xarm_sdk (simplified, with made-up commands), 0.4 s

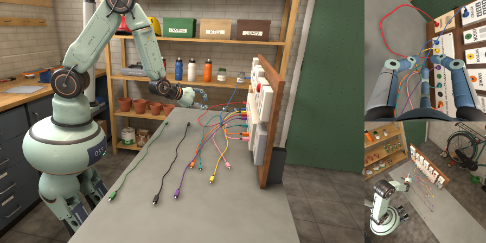R 489 248 139, 67 63 -41, 73 -42 54, 26, tips 0 -21 147, 18 10 147, -18 10 146. Base. Camera 621 -855 477, -19 91 -36, 98 22 3
arm.set_servo_cartesian([488.7, 247.7, 139.2, 126.8, -47.2, 104.4])
arm.set_gripper_position(153)
arm.move_thumb(0.0, -20.7, 146.8)
arm.move_index(18.4, 10.2, 146.5)
arm.move_middle(-17.8, 10.5, 146.3)
base.move(0.0, 0.0, 0.0)

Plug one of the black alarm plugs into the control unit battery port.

arm.set_servo_cartesian([429.8, 252.3, 106.8, 139.4, -44.1, 121.5])
arm.set_gripper_position(152)
arm.move_thumb(0.0, -21.0, 146.8)
arm.move_index(18.7, 10.6, 146.7)
arm.move_middle(-18.2, 10.5, 146.4)
base.move(0.1, 0.0, 0.0)
